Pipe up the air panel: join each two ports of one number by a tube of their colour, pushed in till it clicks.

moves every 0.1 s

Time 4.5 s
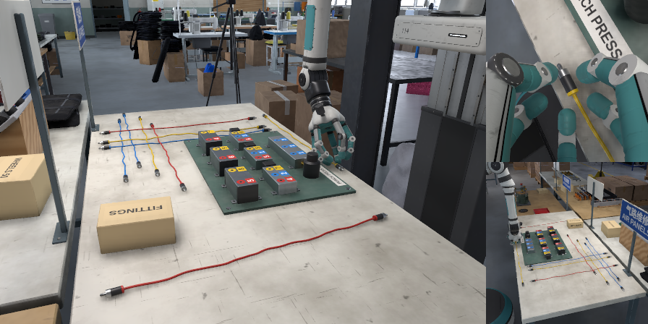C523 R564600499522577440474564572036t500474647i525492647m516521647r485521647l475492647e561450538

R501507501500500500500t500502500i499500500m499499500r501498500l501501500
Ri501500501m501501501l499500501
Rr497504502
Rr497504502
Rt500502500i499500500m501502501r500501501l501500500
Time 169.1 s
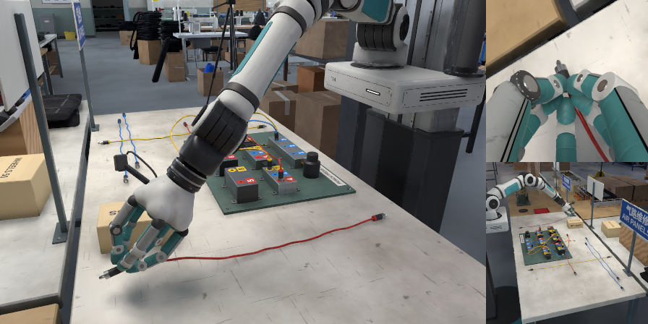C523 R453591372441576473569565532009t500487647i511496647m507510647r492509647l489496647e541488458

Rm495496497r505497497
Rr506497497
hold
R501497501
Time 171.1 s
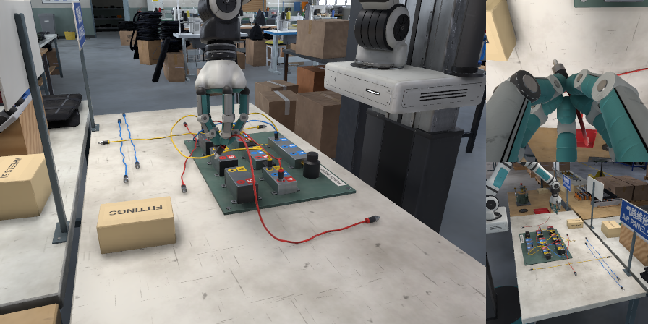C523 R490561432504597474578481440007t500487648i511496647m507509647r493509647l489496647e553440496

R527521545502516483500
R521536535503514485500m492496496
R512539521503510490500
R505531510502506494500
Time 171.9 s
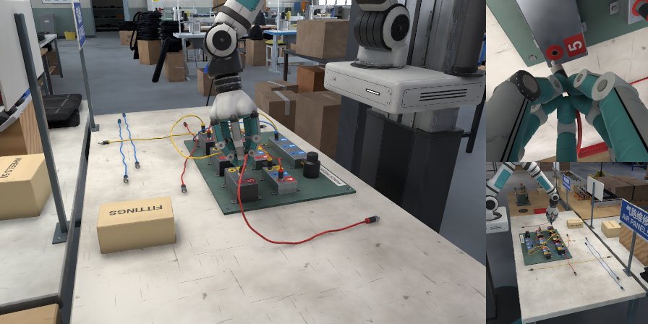C523 R498578445519595476559469425007t500487648i511496647m506509647r493509647l489496647e545444497

Rr509497496
hold
hold
hold
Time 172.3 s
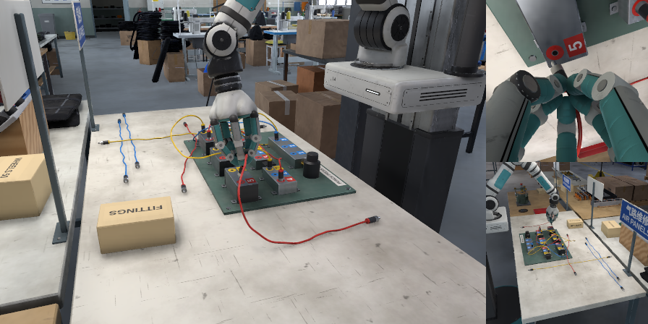C523 R498578445519595476559469425007t500487648i511496647m506509647r493509647l489496647e545444497

hold
hold
hold
Rr510497496
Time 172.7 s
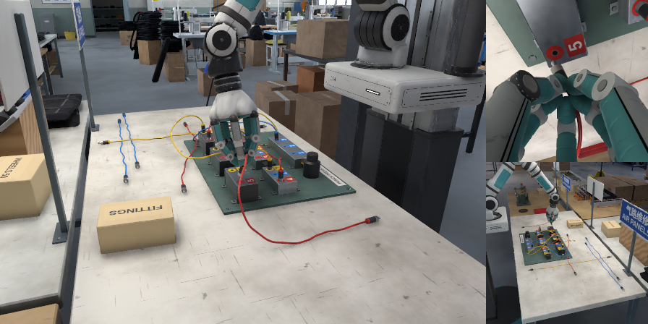C523 R498578445519595476559469425007t500487648i511496647m506509647r493509647l489496647e545444497

hold
hold
Rr510497495
R501500501
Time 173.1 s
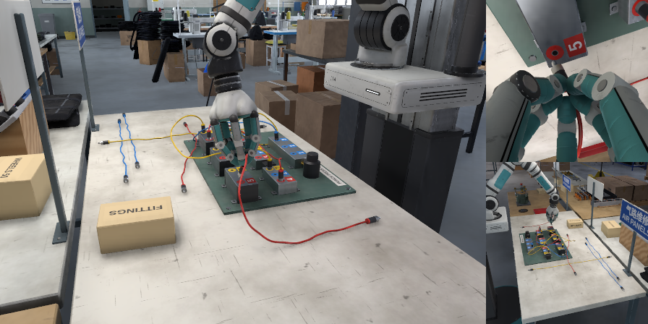C523 R498578445519595476559469425007t500487648i511496647m506509647r494509647l489496647e545444497

R502503503
R504505505m492496495
R503504504
R501503500
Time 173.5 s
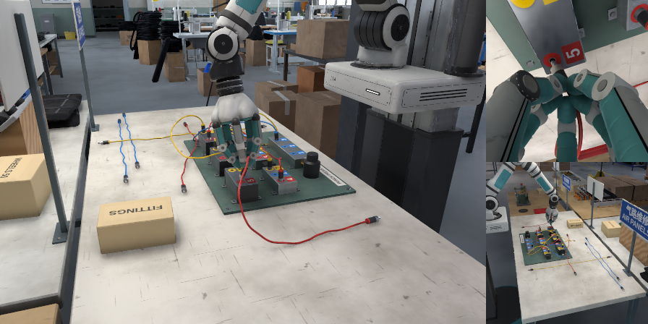C523 R498580446519595476559469425007t500487648i511496647m507508647r494508647l489496647e545444497

R501503498
R501503498m491497495
R501502499
R501502499
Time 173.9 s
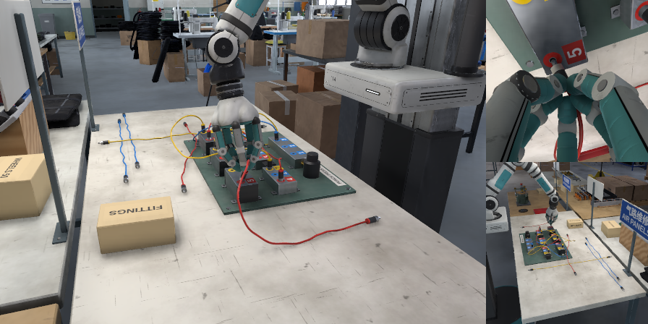C523 R499581445519595476559469425007t500487648i511496647m507509646r494509647l489496647e544445496

R500502500r509497495
R499502502
R498501504
R497500506
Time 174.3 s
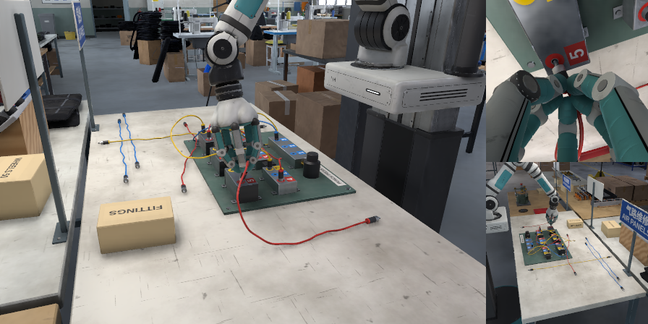C523 R498582445519595476559469425008t500487648i511496647m507509646r494509646l489496647e543446496

hold
R499500503m490495495
Rm490495496r509496496
Rr509495496
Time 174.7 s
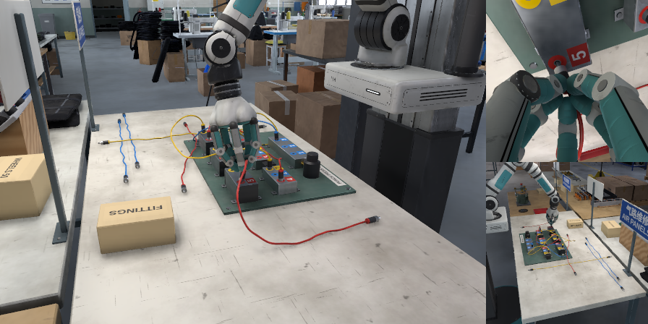C523 R497582445519595475559469425008t500487648i511496647m506509647r494510647l489496647e543446496

hold
Rr509495495
hold
R500501503502500501500
R500500503503500503500
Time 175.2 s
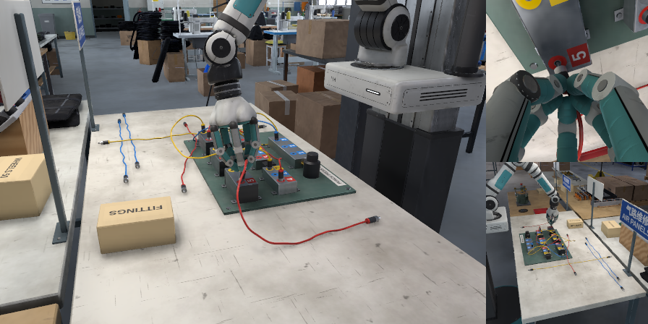C523 R497582446519595476559470425007t500487647i511496647m506509647r494509647l489496647e543446496

R500500503504500504500r509495494
R500501504506500504500m491494494
R499501504506500504500r509495494
R500500504506500504500m492495495
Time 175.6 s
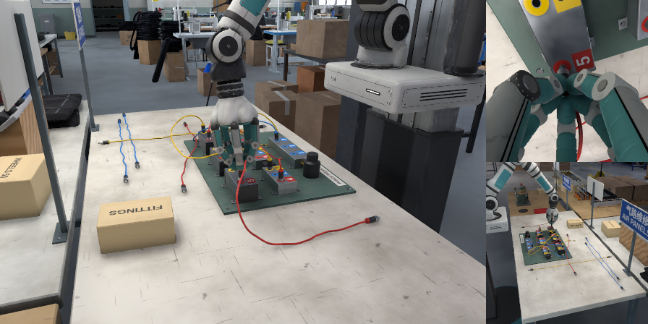C523 R496581447513598483560479423006t500487648i511496647m505508646r493508646l489496647e545445495

R500500504505500504500
R500501503504500503500m492496496
R501503502m492497496r510496495
R502505501r510496496
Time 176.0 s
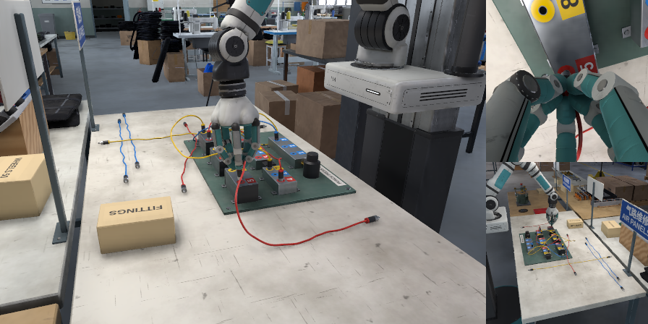C523 R496582448509599489561486422005t500487648i511496647m505507646r493508646l489495647e547444494

R503507502r510497496
R503508502m493498497
R503510503
R503512503m493499498r510498497
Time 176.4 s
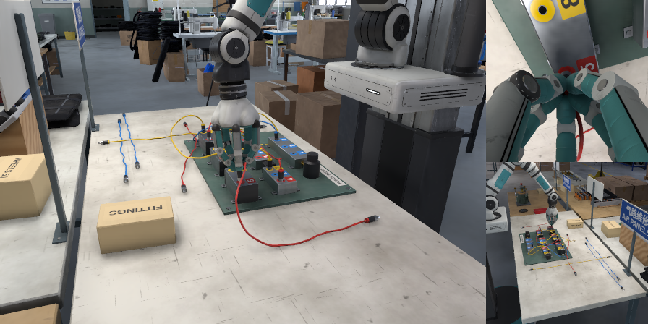C523 R496582447508599488561485422004t500487648i512495647m505506645r494507645l489495647e546444494

R504514503
R504515503m493500499r509499498
R504515504m493501499
Rr509499498
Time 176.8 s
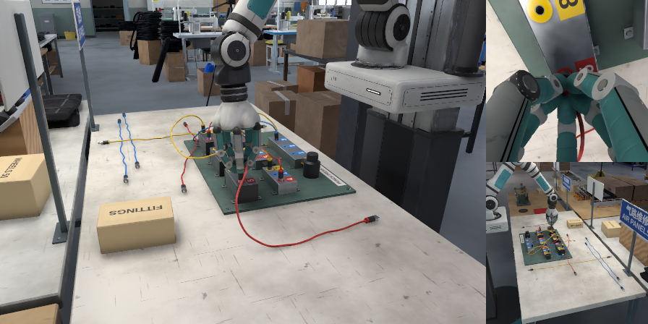C523 R497584447508599488561485422005t500487648i512495647m506507646r494508646l489495647e546445494

Rm493501499
Rr509499498
Rm494501499
Rm494501499r508499498
hold
Rm494501499r508499498
Rm494502500r508499499
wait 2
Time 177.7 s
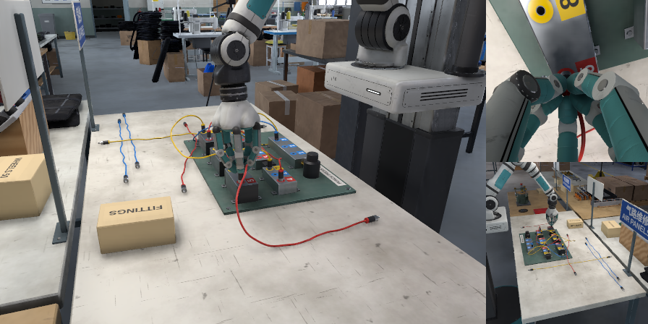C523 R496583447508599487561485422006t500487648i512496647m506508647r495509646l488496647e546445494

Rr507499499
R503511504
R502507503
R501502503
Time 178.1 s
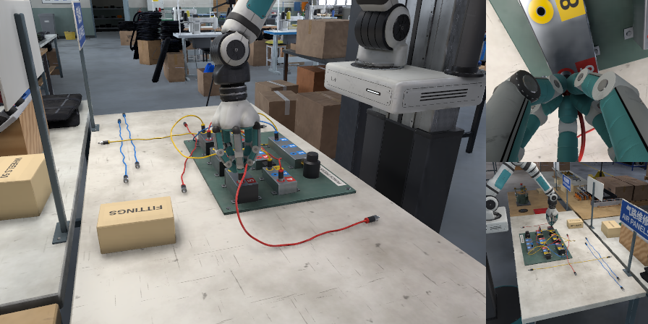C523 R496583447509599488561485422007t500487647i512496647m507509647r495509647l488496647e546445494

R501499502r506499498
R501496502t500500499i500500499m494503498r505500497l500500499
R501496502t500496499i504499499m497506498r502503497l496499499
Rt500493499i507498499m500509497r499506497l493498499
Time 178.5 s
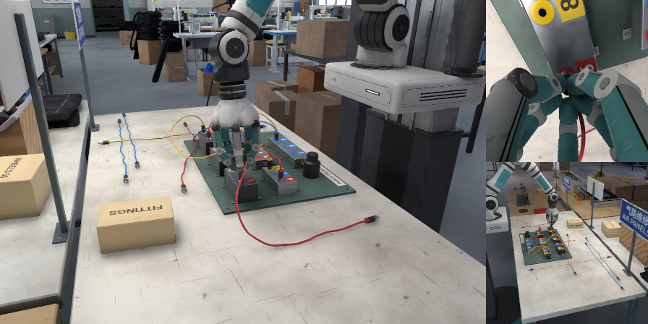C523 R496582448509599489561486422012t500485647i513496646m507511647r493512647l487496646e547444494

Rt500490500i510497500m503513498r496510497l490497500
Rt500489500i511496500m505515498r494513497l489496500
R501498500t500489500i512496501m509517499r492515499l488496501
Rt500489500i512496501m511513501r489517500l488496501
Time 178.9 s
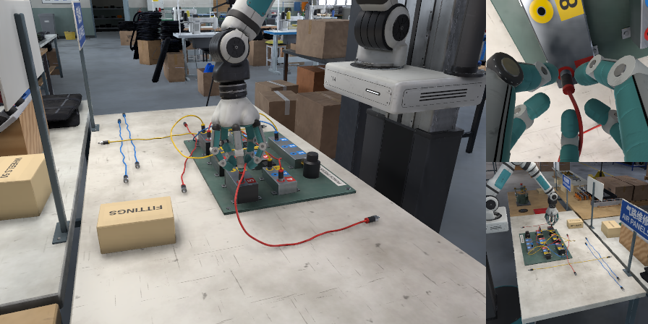C523 R496582448509599489561486422042t500472646i526492646m513527644r486525644l475492646e547444494

Rt500490500i510497500m510506502r489512501l489496500
Ri507498500m506500502r494503502l493498500
Rr498498502
R500498502
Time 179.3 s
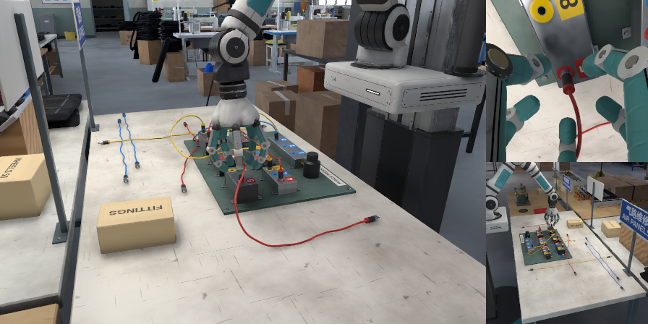C523 R496582448509599489561486422058t500464647i534489647m521530646r478531646l466489646e547444494

R500495502
R501490501
R503481500501503499500
R508475497503509497500
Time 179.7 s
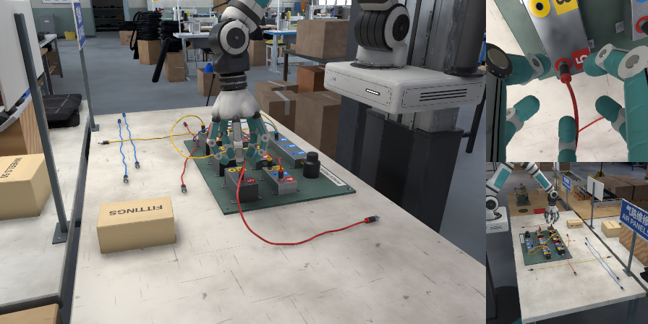C523 R497576447510599490558486420057t500464647i534489647m521530646r479530646l466489646e549442496

R522476491506518493500
R535481485509526490500
R538491483511529489500
R537499483513530489500
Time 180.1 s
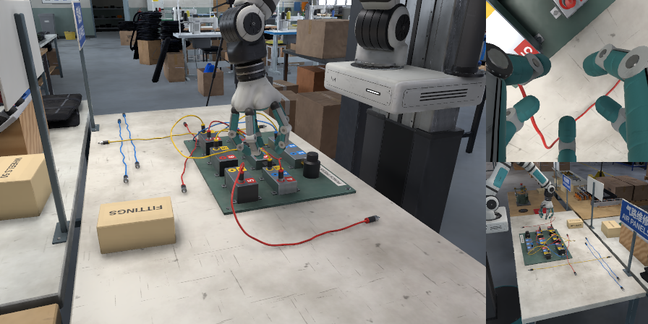C523 R512570441521598499521494402057t500464647i534489647m521530646r479530646l466489646e555440494

R534505484514530489500
R532507486514529490500
R532509487516529492500
R531509487517529493500
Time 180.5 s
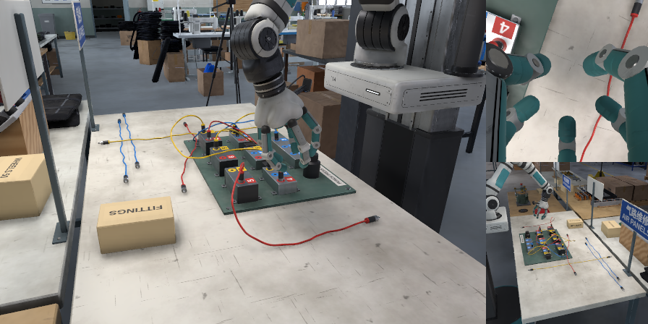C523 R527573435536593509477518405057t500464647i534489647m521530646r479530646l466489646e554444485

R530511487518528493500
R530514487519527494500
R532516486520527495500
R534517486520527495500
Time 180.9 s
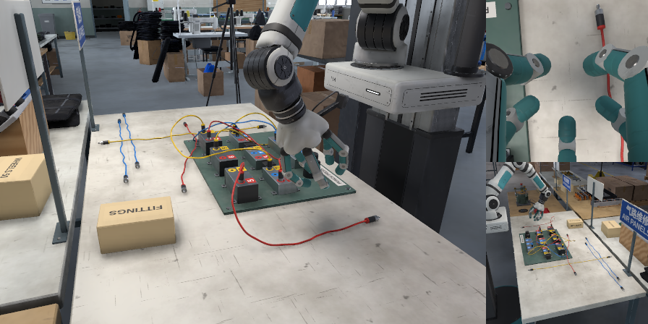C523 R541580428549585519444547432057t500464647i534489647m521530646r479530646l466489646e553452475

R536518485521525496500
R536518484520523497500
R531516486515517498500
R523511491510510499500
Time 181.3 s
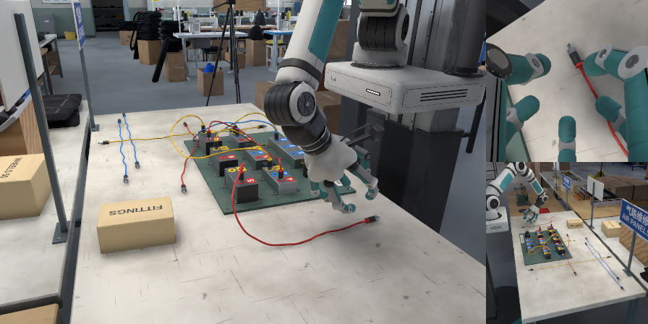C523 R556587422558577525430563466057t500464647i534489647m521530646r479530646l466489646e554461465

R512505497505505500500
hold
hold
R500499501
